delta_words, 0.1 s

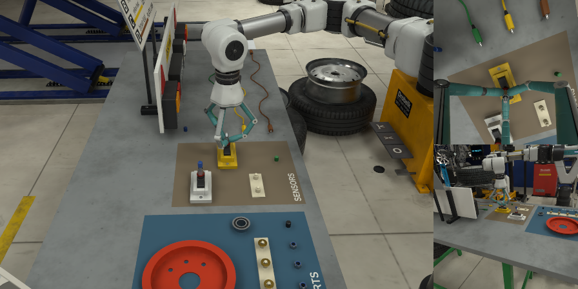R 22 622 892, 0 100 0, 65 0 -76, 8, tips 0 -10 167, 9 5 167, -9 5 168. Base. Camera 652, -1 56 83, 100 1 0

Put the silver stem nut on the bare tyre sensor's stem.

R right 1 cw 33 close 8t500503498i495497498m503497498 B500500500
